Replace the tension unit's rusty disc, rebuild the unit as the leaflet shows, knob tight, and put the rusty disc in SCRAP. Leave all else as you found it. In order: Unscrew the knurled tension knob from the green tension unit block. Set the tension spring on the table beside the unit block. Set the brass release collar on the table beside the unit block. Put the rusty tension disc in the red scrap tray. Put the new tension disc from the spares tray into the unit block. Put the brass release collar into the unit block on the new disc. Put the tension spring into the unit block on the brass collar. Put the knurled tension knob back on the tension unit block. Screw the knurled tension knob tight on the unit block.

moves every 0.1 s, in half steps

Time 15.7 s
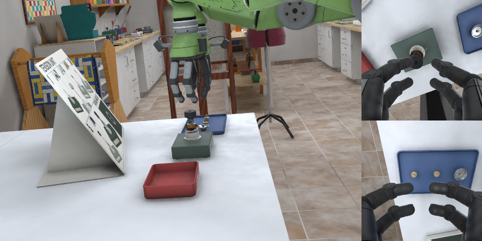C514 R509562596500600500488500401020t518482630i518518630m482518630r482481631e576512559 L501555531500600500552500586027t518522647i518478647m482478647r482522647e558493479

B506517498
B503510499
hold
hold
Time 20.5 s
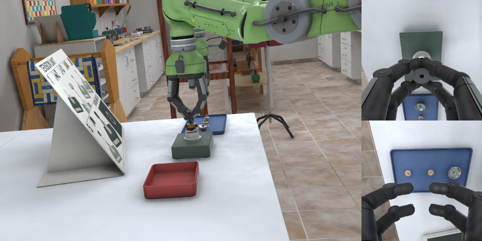C514 R508562593500600500487500401020t518482630i518518630m482518630r482481631e574512555 L500565531500600500400500508000t519506646i518493646m482494646r482507646e555512477

L502498496500390500500
L502498498500392500500
L502498498500392500500
L502498496500390500500
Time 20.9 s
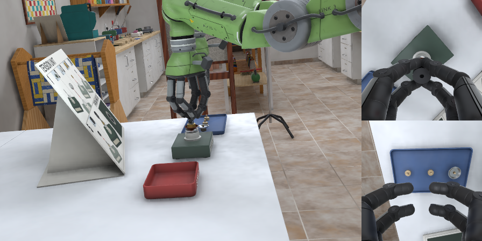C514 R508562593500600500487500401020t518482630i518518630m482518630r482481631e574512555 L499565531500600500427500432000t519506646i518493646m482494646r482507646e554516478

L502498496500390500500
L502498498500390500500
L502498498500392500500
L502498496500392500500
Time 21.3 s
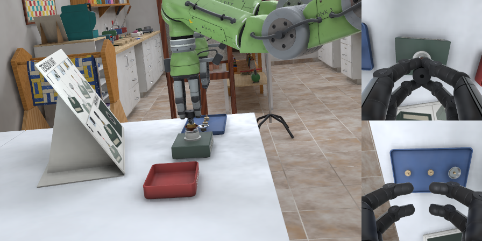C514 R508562593500600500487500401020t518482630i518518630m482518630r482481631e574512555 L499565531500600500502500400000t519506646i518493646m482494646r482506646e553519478

L502498496500390500500r500487494
L502498498500390500500
L502498498500392500500
L502498496500390500500
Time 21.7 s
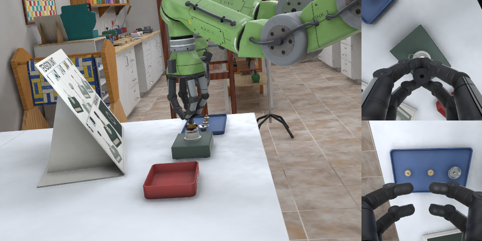C514 R508562593500600500487500401020t518482630i518518630m482518630r482481631e574512555 L499565531501600500575499434000t519506646i518493646m482494646r482506646e553522479

L502498498500390502500
L502498498500398502500
L504498498500438500500t499492496
L502498498500478500500
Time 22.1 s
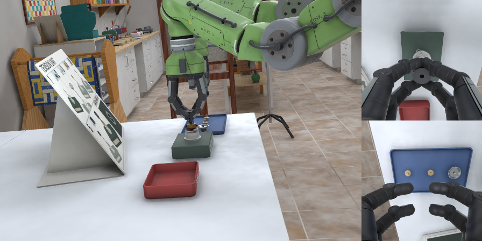C514 R508562593500600500487500401020t518482630i518518630m482518630r482481631e574512555 L499565531500600500599500486000t519506646i518493646m482494646r482506646e553524479

hold
hold
L502498498500510500500
L502498498500520500500t499497498i500507496m500507496r500493496
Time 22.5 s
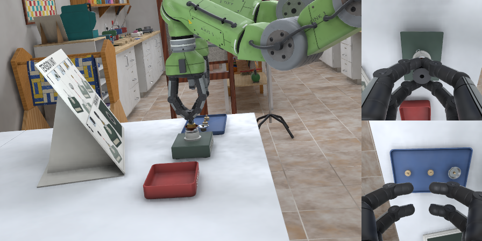C514 R508562593500600500487500401020t518482630i518518630m482518630r482481631e574512555 L499565531500600500599500483000t519505646i518493646m482494646r482507646e553524479

L502498498502522500500t499505500i500497499m500497499r500503499
L502498498502524500500t499511501i500491501m500490501r500509501
L502498498500540500500t499511501i500490501m500489501r500510501e498488500
L502498498500562500500t500509501i500491501m500489502r500509501
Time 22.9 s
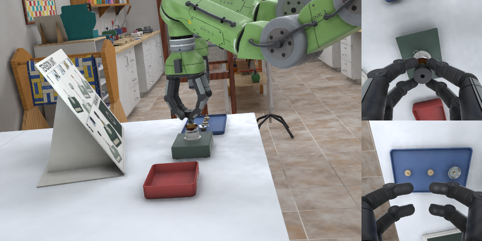C514 R508562593500600500487500401020t518482630i518518630m482518630r482481631e574511555 L499564531500600500591500458016t518516647i518485646m482485646r482515647e553523479

L504498498500584500500t500503500i500496500m500495500r500504500
L504500496500600500500i500499500m500499500r500501500
L502498496500608500500t500499500r500499500
L502498496500610500500
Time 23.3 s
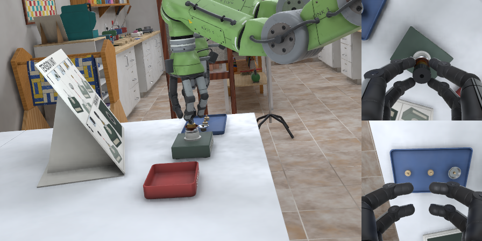C514 R508562593500600500487500401020t518482630i518518630m482518630r482481631e575511555 L499565530500600500536500407019t518518647i518482646m482482646r482517647e553521478

L502498498500610500500t500499500
L502498498500608500500
L502498498500608500500
L502498498502610500500
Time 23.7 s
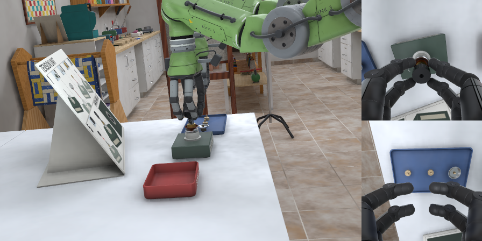C514 R508562593500600500487500401020t518482630i518518630m482518630r482481631e575511555 L499565531500600500455500411019t518517647i518482646m482483646r482517647e553518478

L502498498502610500500
L502498498500610500500
L502498498500608502500
L504498498500608500500
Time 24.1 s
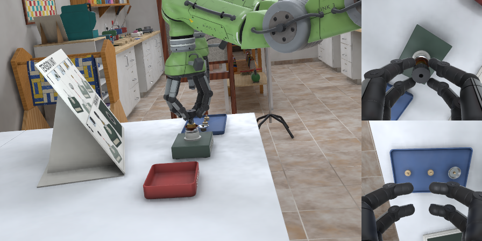C514 R508562593500600500487500401020t518482630i518518630m482518630r482481631e575511555 L499565531500600500404500473019t518517647i518482646m482483646r482517647e554516478

L504498498500610500500
L502498496500610500500
L502498496500610500500
L502498498502608500500
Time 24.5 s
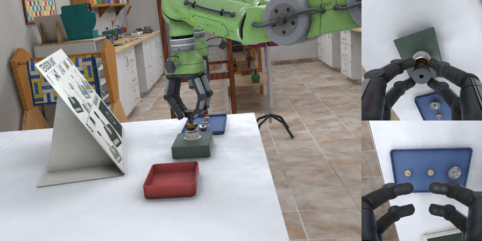C514 R508562593500600500487500401020t518482630i518518630m482518630r482481631e575511555 L499565531500600500415500553019t518517647i518482646m482483646r482517647e554513477

L502500498502608500500
L502500498500610502500
L502498496500608502500
L502496498500608500500
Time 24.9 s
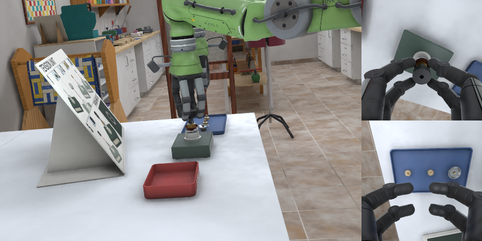C514 R508562593500600500487500401020t518482630i518518630m482518630r482481631e575511555 L499565531500600500483500598019t518517647i518482646m482483646r482517647e555510477

L502498498500610500500
L502498498502610500500
L502498498502608500500
L502498496500608500500
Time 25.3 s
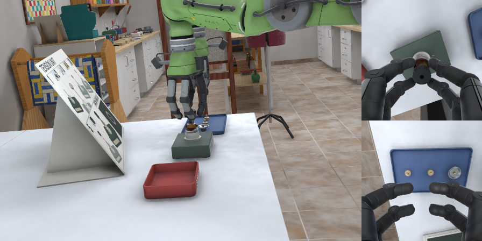C514 R508562593500600500487500401020t518482630i518518630m482518630r482481631e575511555 L499565531500600500561500579019t518517647i518482646m482483646r482517647e555506476

L504498496500608500500
L502498498500602500500
L502500498500564500500
L502498498500522500500
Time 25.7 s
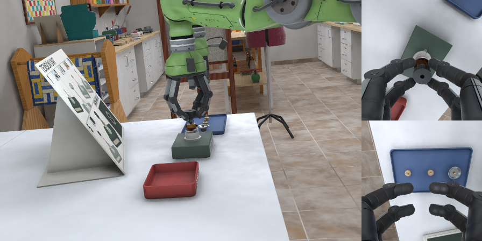C514 R508562593500600500487500401020t518482630i518518630m482518630r482481631e575511555 L499565531500600500595500531019t518517647i518482646m482483646r482517647e555503477

hold
hold
L502498498502496500500t500497500i500502500m500502500r500497500
L502496498502492500500t500495500i500505500m500505500r500495500
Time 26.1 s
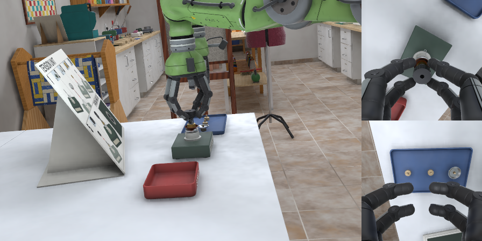C514 R508562593500600500487500401020t518482630i518518630m482518630r482481631e575511555 L499565531500600500595500533016t518515647i518483646m482484646r482516647e555503476

L502498498500490500500t500495500r500495500
L502498498500490500500t500495500i500505500m500505500r500495500
L502498498500484500500t500495500i500505500m500505500r500495500
L502498496500472502500t500495500i500505500m500505500r500495500
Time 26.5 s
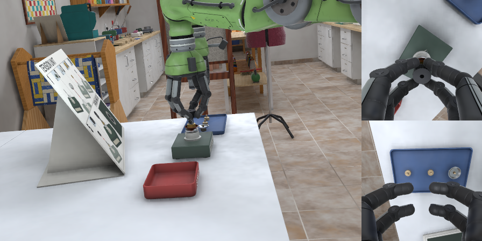C514 R508562593500600500487500401020t518482630i518518630m482518630r482481631e575511555 L499565531500600500590500543004t518509647i518489647m482489647r482510647e555503477

L502498496500448502500t500497500i500505500m500505500r500494500
L502498498500426500500t500500499i500505500m500500499r500494500
L502500498500408500500t500497499i500502499m500503499r500496498
L502500498500396500500t500493498i500506497m500508497r500492496
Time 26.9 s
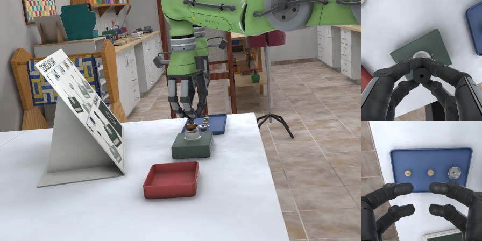C514 R508562593500600500487500401020t518482630i518518630m482518630r482481631e574511555 L499564531500600500550500587000t519508647i518493647m482490647r482507647e555506477

L502500498500392500500t500490496i500510494m500514494r500488493
L500498498500390500500t500490496i500513494m500514494r500486494
L502498498500390500500t500491496m500513494r500487494
L502496496500390500500
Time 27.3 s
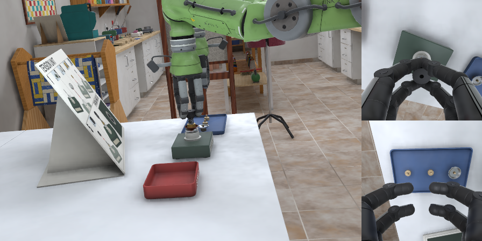C514 R508562593500600500487500401020t518482630i518518630m482518630r482481631e574511555 L499565531500600500469500595000t519503645i518495645m482495645r482504646e555510477

L502496498500392500500m500511495
L500496498500390500500
L500496498500390500500i500511495r500489494
L502496498500390500500
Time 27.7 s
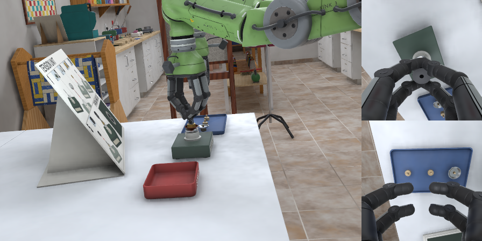C514 R508562593500600500487500401020t518482630i518518630m482518630r482481631e575511555 L499565531500600500409500541000t519503645i518495645m482495645r482504645e554514477

L502496498498390500500
L500496498498390500500t499493497m500511495
L502496498500392500500r500489495
L502496498500390502500
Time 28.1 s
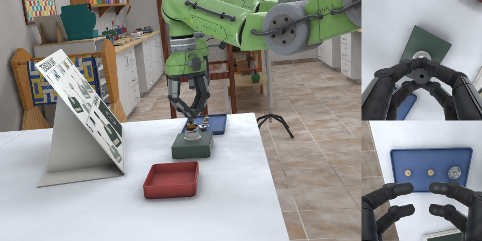C514 R508562593500600500487500401020t518482630i518518630m482518630r482481631e575511555 L499565531500600500408500460000t520503646i518495646m482496645r482503645e554517478

L502498498500390500500
L502498498500390500500m500511495
L502498498500390500500
L502498498500390500500
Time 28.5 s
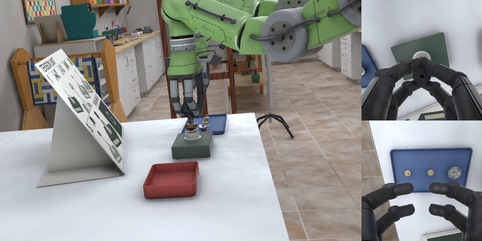C514 R508562593500600500487500401020t518482630i518518630m482518630r482481631e575511555 L499565531500600499468500405000t520503646i518495646m482496645r482503646e553520478

L502498496500392500500r500488494
L502498496500392500500
L502498498500390500500
L502498498500390502500
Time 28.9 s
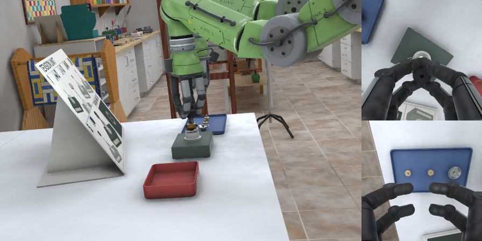C514 R508562593500600500487500401020t518482630i518518630m482518630r482481631e575511555 L499565531501600500549499413000t520503646i518495646m482496645r482503645e553522479

L502498498500390502500
L502498498500390500500
L502498498500390500500
L502498498500398500500
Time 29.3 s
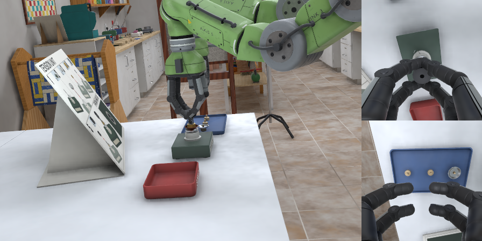C514 R508562593500600500487500401020t518482630i518518630m482518630r482481631e575511555 L499565531500600500597500477000t520503646i518495646m482496645r482503645e552525479

L502498498500438500500t499492496i500512495
hold
hold
L502498498500500502500
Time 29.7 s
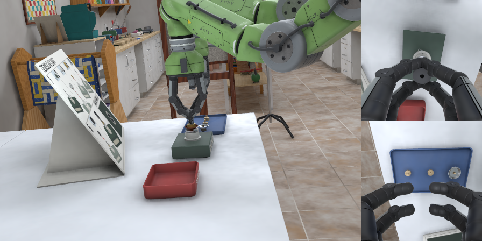C514 R508562593500600500487500401020t518482630i518518630m482518630r482481631e574511555 L499565531500600500600500495000t520503646i518495646m482496645r482503645e552525479

hold
L502498498500500500500i500512494
L502498498500502500500
L502498498500510500500t499497498i500506496m500505497r500495497
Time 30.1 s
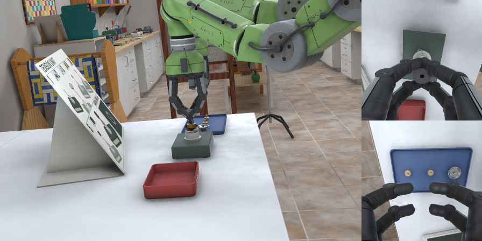C514 R508562593500600500487500401020t518482630i518518630m482518630r482481631e574511555 L499565531500600500600500493000t520503646i518495646m482496645r482503646e552525479

L500498498500518500500t499507500i500496499m500495500r500505500
L500498498500520500500t499513501i500488501m500488501r500512501
L502498498500524500500t499514501i500487502m500486502r500513501
L504498498500544500500t499511501i500488502m500487502r500512501
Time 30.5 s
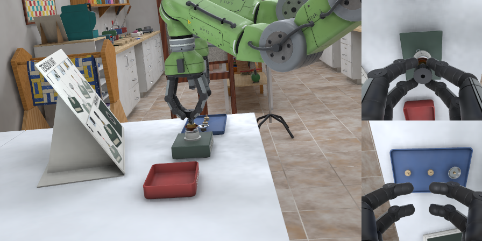C514 R508562593500600500487500401020t518482630i518518630m482518630r482481631e575511555 L499565531500600500597500475015t519516646i518485646m482485646r482515646e552525479

L502498498500568500500t500505501i500495501m500495501r500508501
L502498496500590500500t500500501i500499500m500499500r500502500
L504498496500604500500t500498500i500501500m500501500r500499500
L502498498502608500500r500498500
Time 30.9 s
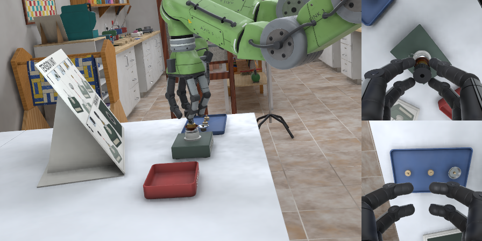C514 R508562593500600500487500401020t518482630i518518630m482518630r482481631e575511555 L499564531500600500557500418019t519518647i518482647m482482647r482518647e553524479

L502498498500608500500
L502498496500608500500
L502498498500610500500
L502500498500608500500
